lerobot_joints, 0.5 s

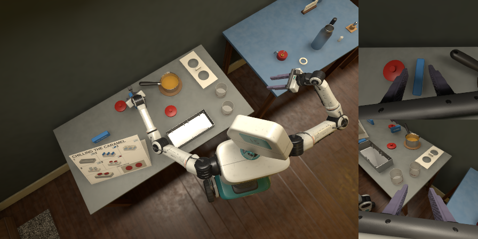R joints 43 73 -7 115 -72 85 -15, 439 -275 306, 43 57 -70, 80 -59 1, 56. L joints 56 43 -21 55 -148 70 18, 680 585 105, 55 28 -78, 46 -89 1, 56. Torso joints 386. Base. Camera -111 306 1630, 33 0 -94, -23 -97 -8
{"right_j1.pos": 43.2, "right_j2.pos": 73.4, "right_j3.pos": -6.6, "right_j4.pos": 115.3, "right_j5.pos": -71.7, "right_j6.pos": 85.2, "right_j7.pos": -15.0, "right_grip.pos": 44, "left_j1.pos": 55.8, "left_j2.pos": 43.0, "left_j3.pos": -21.1, "left_j4.pos": 55.4, "left_j5.pos": -147.7, "left_j6.pos": 69.8, "left_j7.pos": 17.8, "left_grip.pos": 44, "t1.pos": 385.5, "forward.pos": 0.0, "left.pos": 0.0, "turn_left.pos": 0.0}

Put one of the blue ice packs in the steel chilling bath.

{"right_j1.pos": 43.1, "right_j2.pos": 73.4, "right_j3.pos": -6.6, "right_j4.pos": 115.3, "right_j5.pos": -71.6, "right_j6.pos": 85.2, "right_j7.pos": -15.0, "right_grip.pos": 44, "left_j1.pos": 58.4, "left_j2.pos": 42.1, "left_j3.pos": -24.0, "left_j4.pos": 50.8, "left_j5.pos": -148.1, "left_j6.pos": 68.0, "left_j7.pos": 18.5, "left_grip.pos": 44, "t1.pos": 385.6, "forward.pos": 0.0, "left.pos": 0.1, "turn_left.pos": 0.0}
